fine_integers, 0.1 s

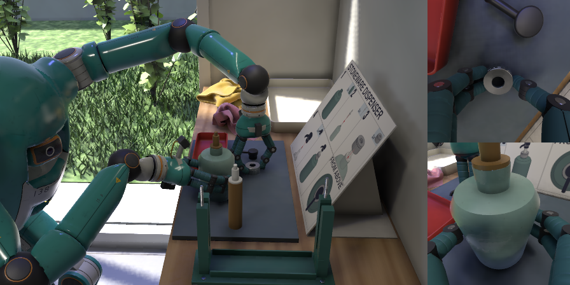R 559 63 68, 63 68 -38, 73 -69 0, 78, tips 0 -50 145, 12 45 146, -12 46 147. L 623 190 32, 1 0 -100, 84 54 0, 31, tips 0 25 146, 12 -23 147, -12 -23 147. Base. Camera 857 -875 651, -27 85 -45, 96 30 -2
55912,6255,6778,-21030,-9049,-14138,7802,0,-4965,14498,1151,4537,14648,-1152,4558,14663,62275,18992,3189,15067,27486,-1,3109,0,2515,14563,1151,-2326,14710,-1152,-2283,14650,0,0,0

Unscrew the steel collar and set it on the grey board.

55935,6186,6437,-21095,-9048,-14086,6316,0,-1966,14096,1151,2143,14346,-1151,2164,14361,62275,19012,3164,15043,27492,-3,3541,0,2814,14563,1151,-2627,14710,-1152,-2583,14650,2,7,0
